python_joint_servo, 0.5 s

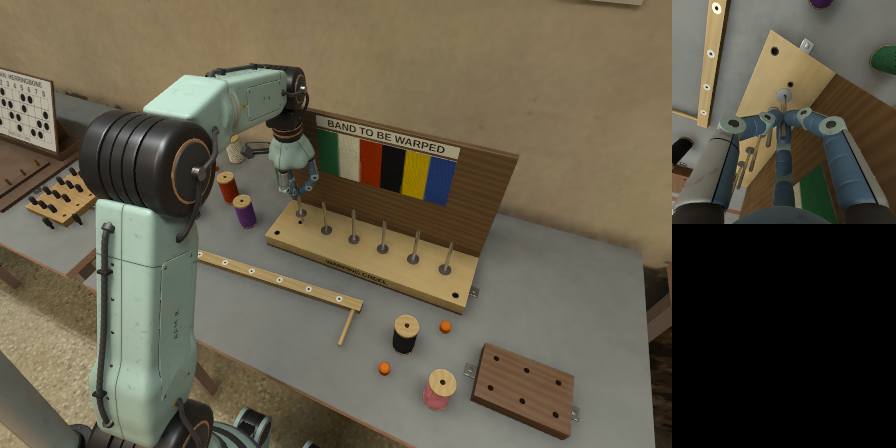R joints -9 16 85 -2 69 10, 492 76 160, -1 0 -100, 100 -1 -1, 3, tips 0 -10 145, 8 4 145, -9 5 145. Torso joints 192. Base. Camera -34 -297 753, 59 31 -75, 42 -90 -4
arm.servo_j([-0.157, 0.286, 1.478, -0.032, 1.208, 0.178])
arm.gripper.move(0.003)
arm.move_thumb(0.000, -0.010, 0.145)
arm.move_index(0.008, 0.004, 0.145)
arm.move_middle(-0.009, 0.005, 0.145)
torso.move(0.192)
base.move(0.000, 0.000, 0.000)

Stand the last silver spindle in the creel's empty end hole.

arm.servo_j([-0.180, 0.307, 1.456, -0.043, 1.204, 0.196])
arm.gripper.move(0.000)
arm.move_thumb(0.000, -0.001, 0.140)
arm.move_index(-0.003, -0.002, 0.139)
arm.move_middle(0.002, -0.002, 0.138)
